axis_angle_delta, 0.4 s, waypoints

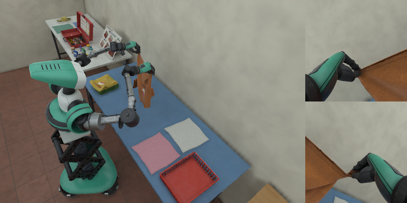R 588 -106 547, 65 -2 -76, 76 -2 65, 0, tips 14 39 125, 22 50 126, 4 49 126, -12 47 121, -27 49 110. L 648 170 549, 64 -4 -76, -76 7 -65, 0, tips 17 -39 125, 22 -51 126, 8 -49 126, -13 -47 122, -27 -49 109. Base. Camera -109 -1048 1395, 44 56 -70, 83 -56 7

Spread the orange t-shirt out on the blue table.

right position: -2.2 1.4 -0.1; rotation: 0.01 0.92 -0.40 3.8; thumb: 0.7 4.1 -2.3; index: -0.5 -2.4 -1.3; middle: 0.1 -1.3 -0.8; ring: 0.0 0.0 0.0; little: 0.0 0.0 0.0
left position: 2.0 -0.4 -0.1; rotation: 0.22 0.65 -0.72 5.5; thumb: 0.4 -4.1 -2.3; index: -0.4 2.5 -1.3; middle: -0.3 1.1 -0.6; ring: 0.0 0.0 0.0; little: 0.0 -0.1 0.0
